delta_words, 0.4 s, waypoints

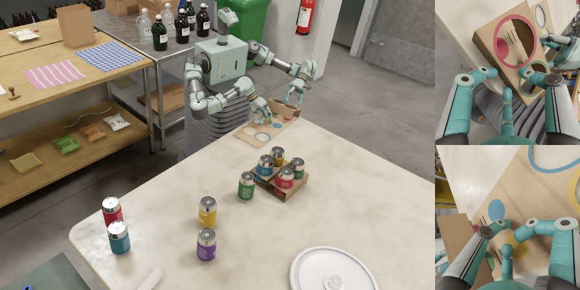R 332 1078 1562, 60 73 -31, -66 68 33, 10, tips 0 -1 147, 16 10 108, -17 9 108. L 449 1041 1695, -47 69 -55, -45 -72 -53, 42, tips 0 30 147, 25 -14 147, -25 -14 146. Base. Camera 2012, 3 63 78, 100 -5 0

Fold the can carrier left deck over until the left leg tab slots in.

R left 1 down 16 tipaway 1 tipleft 2 open 6t500512494i500500500m500500500 L left 7 up 3 near 11 tipaway 10 tipright 8 close 2t500496499i500500500m500500500 B500500500
